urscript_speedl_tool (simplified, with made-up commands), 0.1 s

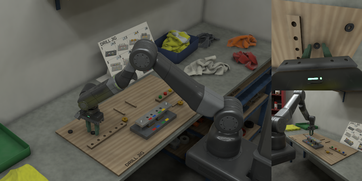R -210 1138 1367, 0 100 0, -85 0 53, 38. Base. Camera 1163, 0 55 84, 100 0 0

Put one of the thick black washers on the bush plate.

speedl(in_tool([0.000, 0.000, 0.000, 0.00, 0.00, 0.00]), a=5)
rq_move(255)
set_base([0.000, 0.000, 0.00])
